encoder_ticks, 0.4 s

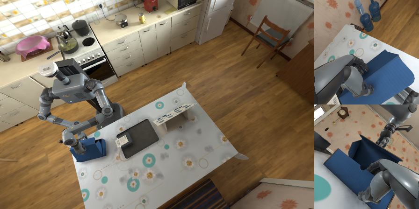R joints 14 47 -65 107 -70 -45 113, 503 -34 47, 70 24 -67, 64 22 74, 48, tips 17 15 124, 27 81 125, 6 79 125, -13 40 67. L joints 67 31 -51 94 60 -101 66, 583 8 203, -40 -1 -92, -92 -2 40, 42, tips 17 -21 123, 26 -79 125, 6 -81 124, -13 -40 63. Torso joints 595. Base. Camera 935 695 1403, -45 4 -89, 22 97 -7
2212,2585,1303,3264,1254,1536,3335,48,17,15,124,27,81,125,6,79,125,-13,40,67,2807,2402,1469,3112,2736,899,2800,42,17,-21,123,26,-79,125,6,-81,124,-13,-40,63,595,0,0,2048

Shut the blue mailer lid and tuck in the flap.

2213,2584,1301,3258,1253,1541,3339,44,17,16,124,26,73,125,6,78,125,-13,40,67,2762,2439,1431,3218,2614,956,2852,17,17,-27,122,26,-74,124,6,-75,123,-13,-40,62,595,0,0,2048
